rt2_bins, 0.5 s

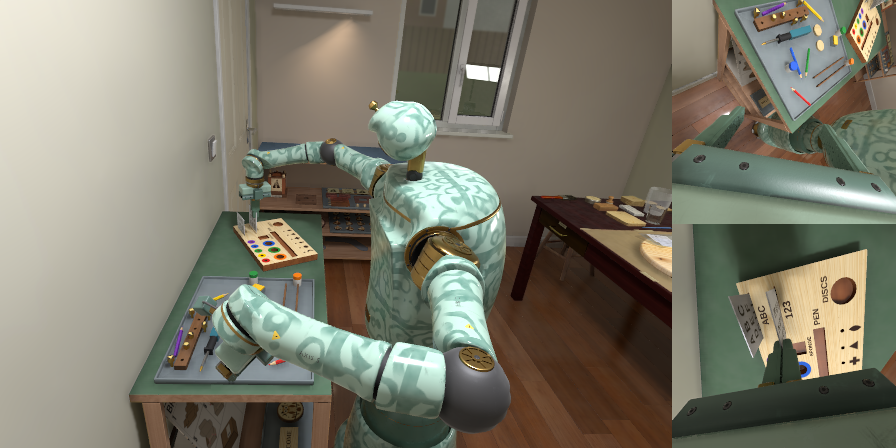R 499 -581 107, 1 -3 -100, -91 -41 0, 0. L 425 296 220, 2 -60 -80, -68 -59 43, 105. Base. Camera 367 873 735, -11 -90 -41, -99 10 6

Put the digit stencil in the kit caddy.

0 128 128 125 128 127 129 254 128 128 128 128 128 128 11 128 128 128
